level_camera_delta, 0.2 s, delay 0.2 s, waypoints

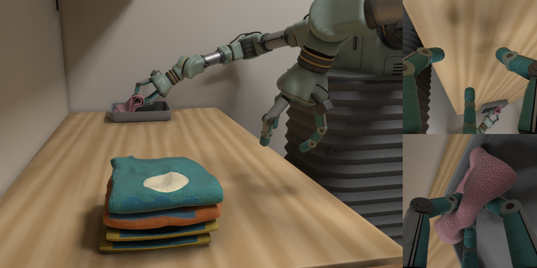R -249 230 1437, -82 54 -16, 54 84 9, 10, tips 0 -16 145, 8 5 143, -10 7 144. L 159 185 723, -26 92 29, -76 -1 -65, 79, tips 0 48 147, 41 -24 147, -41 -24 147. Base. Camera 289, 0 24 97, 100 0 0

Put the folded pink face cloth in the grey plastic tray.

R512504502501500499490t500513494i486492491m516490490 L499500499499500500501t500500500i500500500m500500500 B500500500
